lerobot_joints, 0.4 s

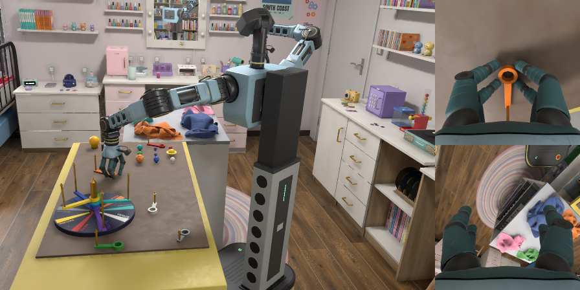R joints 13 130 -7 102 -50 90 95, 353 -444 371, 0 0 -100, 0 100 0, 112, tips 19 -66 131, 19 66 131, -19 66 131, -19 -66 131. L joints 65 91 -93 92 -91 63 110, 352 530 23, 0 0 -100, -32 95 0, 23, tips 18 19 131, 19 -20 131, -19 -19 131, -19 20 131. Torso joints 725. Base. Camera -990 1397 766, 62 -70 -36, -74 -67 5
{"right_j1.pos": 13.1, "right_j2.pos": 129.9, "right_j3.pos": -6.7, "right_j4.pos": 102.2, "right_j5.pos": -50.3, "right_j6.pos": 90.5, "right_j7.pos": 95.1, "right_grip.pos": 100, "right_thumb_x.pos": 18.6, "right_thumb_y.pos": -65.9, "right_thumb_z.pos": 131.2, "right_index_x.pos": 18.6, "right_index_y.pos": 65.7, "right_index_z.pos": 131.2, "right_middle_x.pos": -18.6, "right_middle_y.pos": 65.7, "right_middle_z.pos": 131.2, "right_ring_x.pos": -18.6, "right_ring_y.pos": -65.7, "right_ring_z.pos": 131.2, "left_j1.pos": 64.7, "left_j2.pos": 90.9, "left_j3.pos": -92.7, "left_j4.pos": 92.4, "left_j5.pos": -90.6, "left_j6.pos": 62.6, "left_j7.pos": 110.3, "left_grip.pos": 20, "left_thumb_x.pos": 18.4, "left_thumb_y.pos": 19.3, "left_thumb_z.pos": 131.0, "left_index_x.pos": 18.6, "left_index_y.pos": -19.8, "left_index_z.pos": 131.2, "left_middle_x.pos": -18.6, "left_middle_y.pos": -19.2, "left_middle_z.pos": 130.9, "left_ring_x.pos": -18.6, "left_ring_y.pos": 20.1, "left_ring_z.pos": 131.0, "t1.pos": 725.3, "forward.pos": 0.0, "left.pos": 0.0, "turn_left.pos": 0.0}

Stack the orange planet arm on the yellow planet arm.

{"right_j1.pos": 12.9, "right_j2.pos": 130.0, "right_j3.pos": -6.5, "right_j4.pos": 102.1, "right_j5.pos": -50.2, "right_j6.pos": 90.5, "right_j7.pos": 95.1, "right_grip.pos": 100, "right_thumb_x.pos": 18.6, "right_thumb_y.pos": -65.8, "right_thumb_z.pos": 131.2, "right_index_x.pos": 18.6, "right_index_y.pos": 65.7, "right_index_z.pos": 131.2, "right_middle_x.pos": -18.6, "right_middle_y.pos": 65.7, "right_middle_z.pos": 131.2, "right_ring_x.pos": -18.6, "right_ring_y.pos": -65.7, "right_ring_z.pos": 131.2, "left_j1.pos": 64.7, "left_j2.pos": 90.6, "left_j3.pos": -92.8, "left_j4.pos": 92.0, "left_j5.pos": -90.4, "left_j6.pos": 62.5, "left_j7.pos": 110.0, "left_grip.pos": 8, "left_thumb_x.pos": 18.4, "left_thumb_y.pos": 11.9, "left_thumb_z.pos": 131.1, "left_index_x.pos": 18.6, "left_index_y.pos": -12.9, "left_index_z.pos": 131.2, "left_middle_x.pos": -18.6, "left_middle_y.pos": -13.0, "left_middle_z.pos": 130.9, "left_ring_x.pos": -18.6, "left_ring_y.pos": 13.9, "left_ring_z.pos": 131.0, "t1.pos": 725.0, "forward.pos": 0.0, "left.pos": -0.1, "turn_left.pos": 0.0}
